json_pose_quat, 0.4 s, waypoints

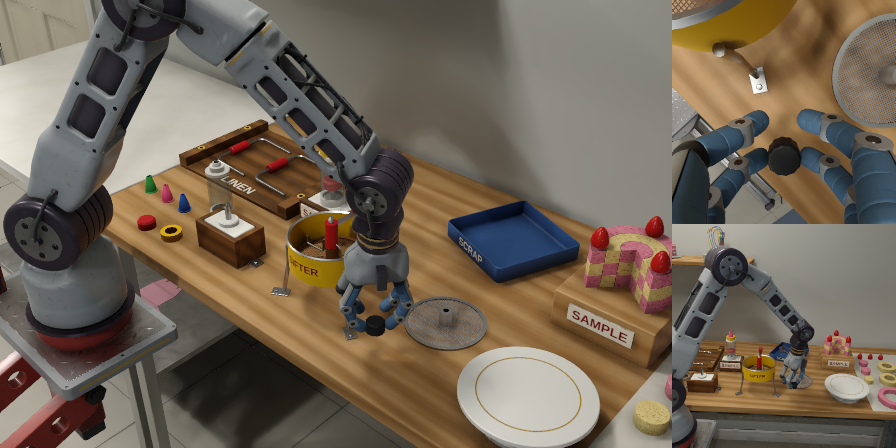R 578 -401 80, 8 12 -99, 78 -62 -1, 22, tips 18 -19 147, 18 19 147, -18 20 147, -18 -21 147. Camera -123 -1047 853, 59 61 -54, 71 -71 -2
{"arm": {"position": [0.578, -0.401, 0.080], "rotation": [0.036, -0.898, -0.434, -0.064], "gripper": 0.022, "thumb": [0.018, -0.019, 0.147], "index": [0.018, 0.019, 0.147], "middle": [-0.018, 0.020, 0.147], "ring": [-0.018, -0.021, 0.147]}}

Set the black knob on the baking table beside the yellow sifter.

{"arm": {"position": [0.575, -0.413, 0.023], "rotation": [0.029, -0.927, -0.367, -0.067], "gripper": 0.040, "thumb": [0.018, -0.029, 0.147], "index": [0.018, 0.029, 0.147], "middle": [-0.018, 0.027, 0.145], "ring": [-0.018, -0.026, 0.145]}}
